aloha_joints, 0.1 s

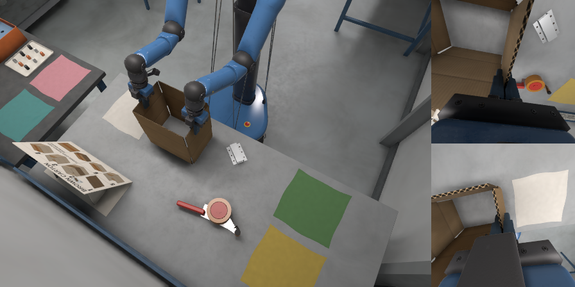R joints -12 34 83 -3 -107 10, 640 -110 249, 18 -1 -98, 2 -100 2, 7. L joints -7 31 87 0 -108 7, 634 154 251, 18 -1 -98, -2 100 -2, 7. Torso joints 798. Base. Camera 1016 551 1239, -34 -27 -90, -53 85 -5
[-0.114, 0.548, 1.522, -0.007, -1.890, 0.128, 0.07, -0.206, 0.585, 1.452, -0.050, -1.866, 0.171, 0.07, 0.798, 0.000, 0.000, 0.000]

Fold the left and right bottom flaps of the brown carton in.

[-0.115, 0.548, 1.520, -0.008, -1.889, 0.130, 0.50, -0.207, 0.585, 1.454, -0.051, -1.868, 0.172, 0.50, 0.798, 0.000, 0.000, 0.000]
